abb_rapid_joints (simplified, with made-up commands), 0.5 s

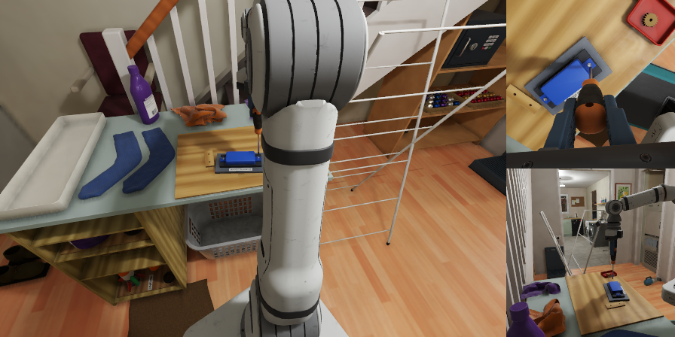R joints 27 11 94 -1 76 -143, 483 -221 212, -2 -1 -100, -90 -43 2, 27. Torso joints 323. Camera -7 106 567, 60 -38 -70, -53 -85 0
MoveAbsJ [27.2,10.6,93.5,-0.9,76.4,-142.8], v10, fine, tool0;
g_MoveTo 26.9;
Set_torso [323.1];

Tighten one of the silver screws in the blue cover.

MoveAbsJ [27.5,10.5,93.6,-0.8,76.4,-166.3], v10, fine, tool0;
g_MoveTo 17.5;
